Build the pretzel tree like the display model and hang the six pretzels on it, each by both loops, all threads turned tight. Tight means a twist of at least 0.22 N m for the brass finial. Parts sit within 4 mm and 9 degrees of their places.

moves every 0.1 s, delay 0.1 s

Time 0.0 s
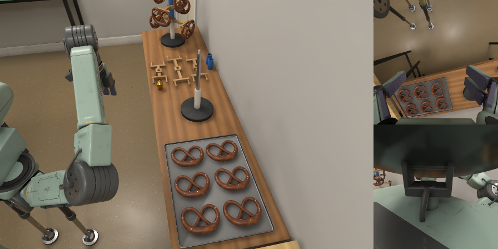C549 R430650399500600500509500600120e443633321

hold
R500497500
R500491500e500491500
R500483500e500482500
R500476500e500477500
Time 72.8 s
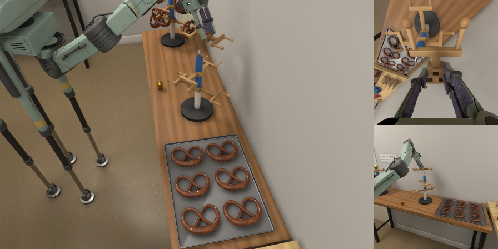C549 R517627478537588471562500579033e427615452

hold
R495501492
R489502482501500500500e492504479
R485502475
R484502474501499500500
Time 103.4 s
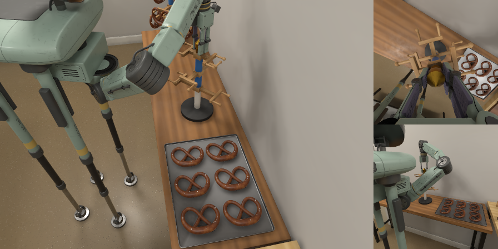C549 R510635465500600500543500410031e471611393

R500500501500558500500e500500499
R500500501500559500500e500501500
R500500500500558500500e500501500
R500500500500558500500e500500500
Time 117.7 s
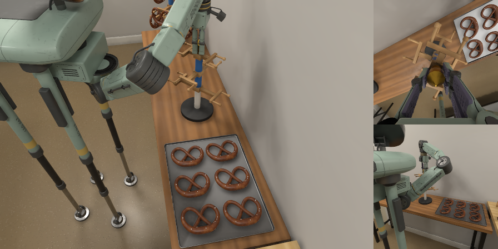C549 R510635465500600499454500411031e471611393

R499500501501558500500e500501499
R499500501501559500500e499501499
R499500501501559500500e499501499
R499500501500556500500e499500499
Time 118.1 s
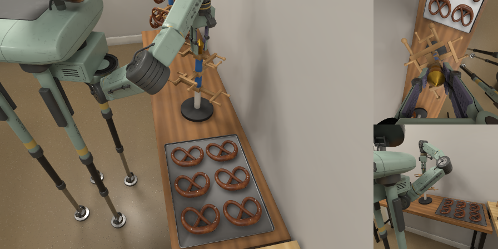C549 R510635465500600500406500465031e471611393

R499500501500537500500e500499500
R499500500500515500500
hold
hold
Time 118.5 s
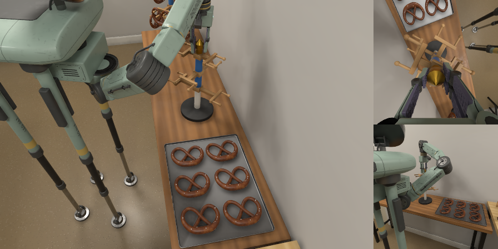C549 R510635466500600500402500517031e471611393

R499500500500501500521
hold
hold
hold
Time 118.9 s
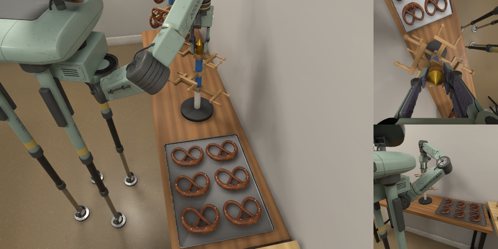C549 R510635466500600500402500518037e471611393

hold
hold
hold
hold
R499499490500495500500
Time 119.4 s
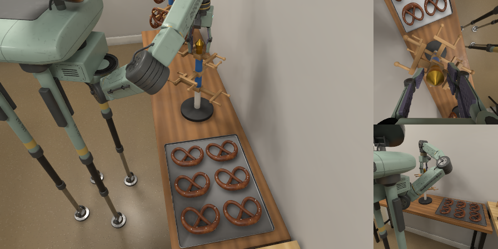C549 R510635466500600500402500518052e471611393

R497499479500488499500
R496498470499484498500
R497497466498483496477
R502497469495487491500
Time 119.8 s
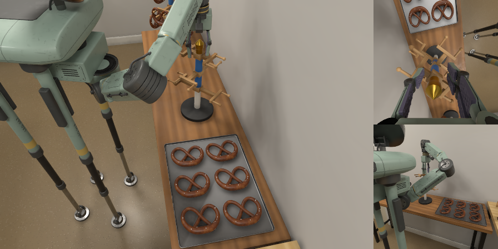C549 R508634454503600499400503498051e468616386

R508497471492491485500
R513498469489492479500
R516501465485490476500e468501479
R517507462481486478500e463501478
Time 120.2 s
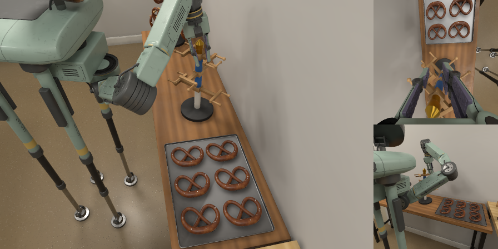C549 R513634441531594486406529482029e458619377

R517512463478483482500e470509478
R515519466477479490500
R513524468477477498500
R510528472479477505500
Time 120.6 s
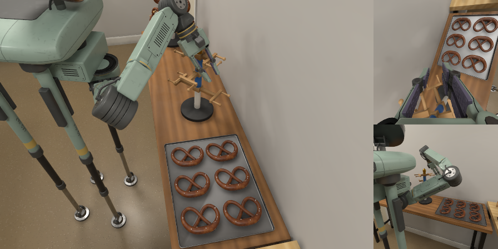C549 R519640427552581472420533449029e450623371

R507530476480476510500e480507490
R504531479482476514500e481503493
R501530480484475517500
R500531483487475519500
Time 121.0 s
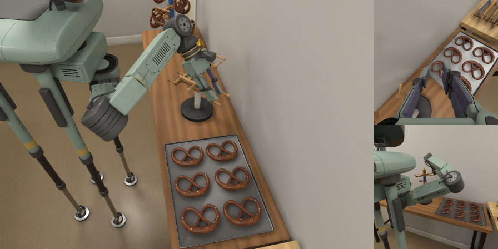C549 R522654416548581468445499416029e442630365

R500531485488476520500
R498531486490475520500
R497531487491475521500e497505497
R496530487493475521500e494497499
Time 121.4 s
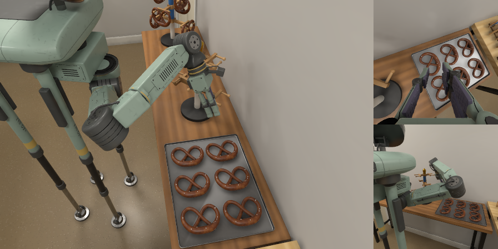C549 R521668410534589470483475405029e442635362

R495529488494474521500
R494530488495474520500
R494531489496474520500
R494530489498474520500e501499501
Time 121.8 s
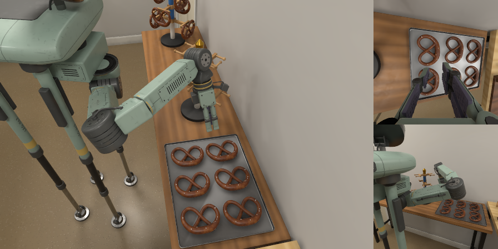C549 R519679405519594473522469408029e442636362

R493531489499473521500e501498501
R491531489500473520500
R491531490501473519500
R492529490502475518500e506502501
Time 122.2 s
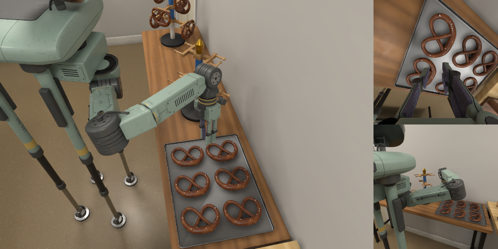C549 R515694400498597476568484429029e444640361

R493524492502479516500e505495503
R494517494502484511500e505499502
R496511496501490507500
R498505498500495503500
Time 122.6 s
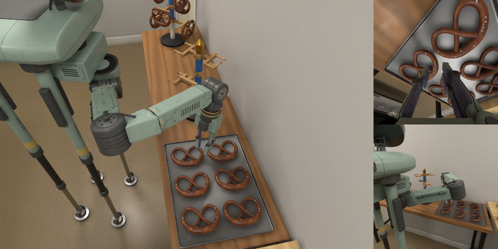C549 R513702397486596477585499447029e446640362

hold
R500500500500500500500
hold
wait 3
R499508498
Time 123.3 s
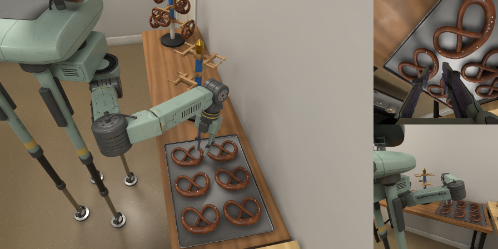C549 R513703397486596476585500448029e446640362

R498516497
R498520496500501500500
R498518496
R498516496
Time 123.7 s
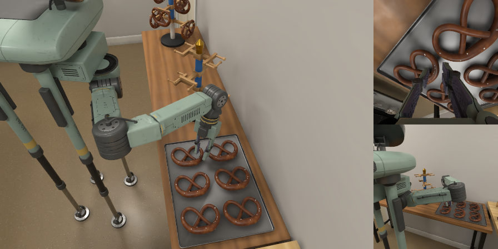C549 R512709396485596476585500447029e446642361

R498512497
R498506498
R499502499
R500500500
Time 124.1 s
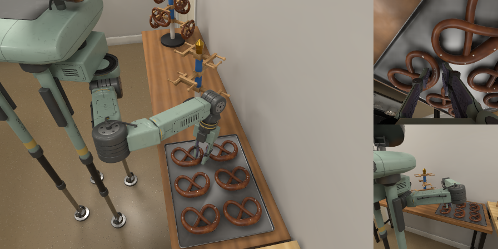C549 R511713395486596476585500447029e445645360

R500500500500500500487
hold
hold
hold
hold
